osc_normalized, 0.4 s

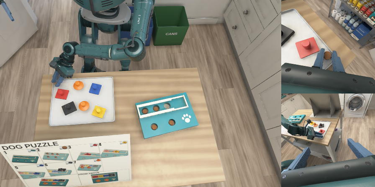R 288 -392 243, 68 53 -51, 62 -79 0, 110. L 444 -174 28, 55 -46 -70, -64 -77 0, 22. Base. Camera 833 237 876, -41 3 -91, -8 99 7

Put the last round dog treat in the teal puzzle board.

[0.000, 0.000, 0.000, 0.000, 0.000, 0.000, -1.00, 0.012, 0.122, 0.294, -0.001, -0.002, 0.043, 1.00, 0.000, 0.000, 0.000]
